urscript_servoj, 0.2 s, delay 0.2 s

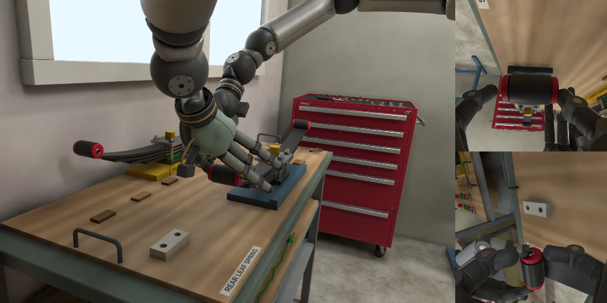R joints 99 24 -127 89 -13 24 -102, 586 46 165, 0 71 -70, -1 -70 -71, 24, tips 0 -22 129, 23 95 135, 0 20 131, -23 102 129. L joints 92 49 -111 105 -37 18 -32, 520 90 152, 0 -64 -77, 100 -1 1, 63, tips 0 36 144, 23 -98 133, 0 -45 147, -23 -102 129. Torso joints 803. Base. Camera 272 622 343, 40 -88 -26, -91 -42 5
servoj([1.7321, 0.4238, -2.2100, 1.5517, -0.2196, 0.4202, -1.7747]) # right
rq_move(207) # right
set_thumb([0.000, -0.022, 0.129]) # right
set_index([0.023, 0.095, 0.135]) # right
set_middle([0.000, 0.020, 0.131]) # right
set_ring([-0.023, 0.102, 0.129]) # right
servoj([1.6009, 0.8564, -1.9368, 1.8341, -0.6502, 0.3113, -0.5537]) # left
rq_move(127) # left
set_thumb([0.000, 0.036, 0.144]) # left
set_index([0.023, -0.098, 0.133]) # left
set_middle([0.000, -0.045, 0.147]) # left
set_ring([-0.023, -0.102, 0.129]) # left
set_torso([0.803])
set_base([0.000, 0.000, 0.0000])

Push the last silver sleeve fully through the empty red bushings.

set_thumb([0.000, -0.021, 0.129]) # right
set_index([0.023, 0.099, 0.132]) # right
servoj([1.5987, 0.8519, -1.9368, 1.8290, -0.6542, 0.3193, -0.5572]) # left
rq_move(161) # left
set_thumb([0.000, 0.026, 0.143]) # left
set_index([0.023, -0.102, 0.129]) # left
set_middle([0.000, -0.046, 0.147]) # left
